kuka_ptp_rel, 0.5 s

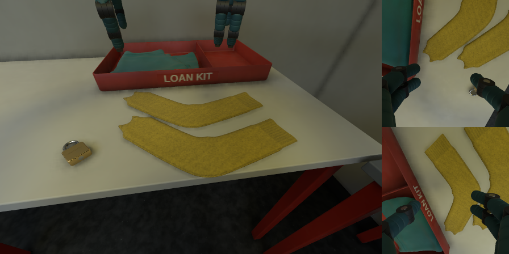R joints 98 50 -82 92 89 -80 -99, 527 -127 996, 20 -3 -98, -93 31 -20, 73, tips 0 -45 146, 12 45 147, -12 45 147. L joints 83 36 -56 85 72 -97 71, 539 77 994, 19 1 -98, -97 -17 -19, 73, tips 0 46 146, 12 -44 147, -12 -45 147. Torso joints 487. Base. Head -8 42. Camera 191 -12 1051, 74 -10 -67, -14 -99 0

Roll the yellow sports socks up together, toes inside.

R: PTP_REL {A1 -2.16, A2 5.29, A3 -0.31, A4 6.64, A5 2.21, A6 -0.62, A7 17.57}
R: GRIP(68.2)
R: SET_thumb({thumb_x 0.0, thumb_y 0.5, thumb_z -0.5})
R: SET_index({index_x 0.0, index_y -0.7, index_z 0.0})
R: SET_middle({middle_x 0.0, middle_y -1.9, middle_z -0.1})
L: PTP_REL {A1 -2.60, A2 -1.60, A3 0.88, A4 1.28, A5 0.19, A6 -2.35, A7 16.15}
L: GRIP(67.5)
L: SET_thumb({thumb_x 0.0, thumb_y -1.4, thumb_z 0.0})
L: SET_index({index_x 0.0, index_y 0.6, index_z 0.0})
L: SET_middle({middle_x 0.0, middle_y 1.3, middle_z 0.0})
